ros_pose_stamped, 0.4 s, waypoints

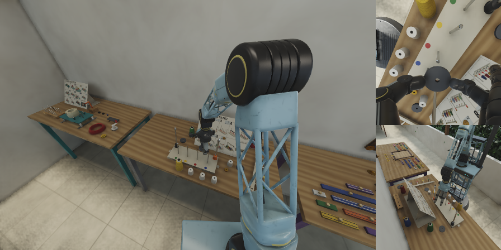R 613 119 139, 0 0 -100, 99 16 0, 44, tips 0 -37 159, 30 110 168, 0 31 160, -30 110 168. Base. Camera 26 206 827, 77 3 -64, 3 -100 0
pose: {position: {x: 0.6132, y: 0.1193, z: 0.1392}, orientation: {x: -0.649, y: -0.761, z: -0.001, w: 0.000}}
gripper: {position: 0.0442}
thumb: {thumb_x: 0.0000, thumb_y: -0.0368, thumb_z: 0.1591}
index: {index_x: 0.0303, index_y: 0.1105, index_z: 0.1682}
middle: {middle_x: 0.0000, middle_y: 0.0307, middle_z: 0.1604}
ring: {ring_x: -0.0303, ring_y: 0.1104, ring_z: 0.1676}
base: {forward: 0.0000, left: 0.0000, turn_left: 0.000}

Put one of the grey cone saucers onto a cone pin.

pose: {position: {x: 0.6074, y: 0.1512, z: 0.1376}, orientation: {x: -0.649, y: -0.761, z: -0.001, w: 0.000}}
gripper: {position: 0.0294}
thumb: {thumb_x: 0.0000, thumb_y: -0.0346, thumb_z: 0.1581}
index: {index_x: 0.0303, index_y: 0.1103, index_z: 0.1683}
middle: {middle_x: 0.0000, middle_y: 0.0277, middle_z: 0.1594}
ring: {ring_x: -0.0303, ring_y: 0.1104, ring_z: 0.1675}
